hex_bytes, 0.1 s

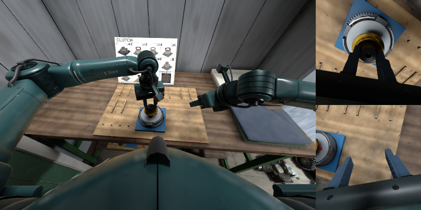R 176 323 300, -21 82 54, 94 1 35, 63. L -34 371 318, 0 100 0, -98 0 -22, 31. Base. Head 0 49. Camera 495, 0 75 66, 100 0 0

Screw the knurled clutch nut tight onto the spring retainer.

8008008008008008006CD8027F78028007FFA82D5B800800800800800
